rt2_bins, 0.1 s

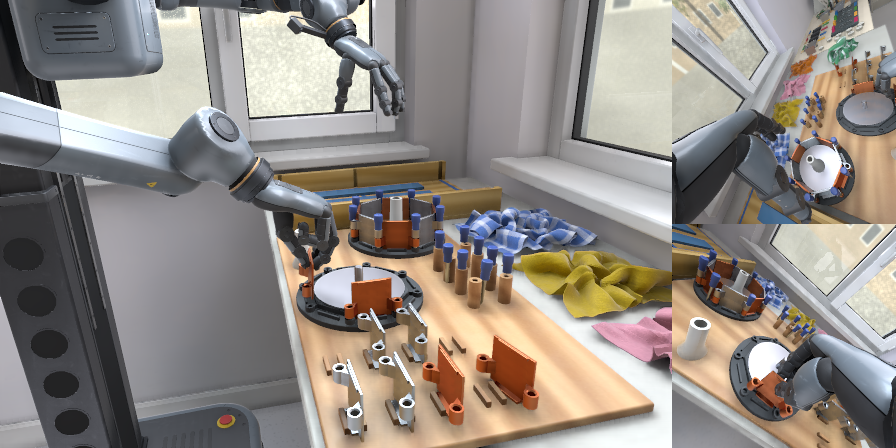R 334 -289 89, 9 -1 -100, 100 -1 9, 0, tips 16 41 122, 24 54 124, 6 53 124, -14 43 56. L 499 -30 274, 1 -1 -100, -65 76 -1, 96, tips 17 13 122, 29 -106 123, 6 -107 125, -18 -107 121. Base. Camera 236 -916 368, 20 92 -34, 97 -23 -4

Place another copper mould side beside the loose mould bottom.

0 127 128 126 127 124 132 255 128 128 128 128 128 128 128 128 128 128 128 128 128 128 128 128 128 128 0 128 128 128 128 128 128 128 128 128 128 128 128 128 128 128
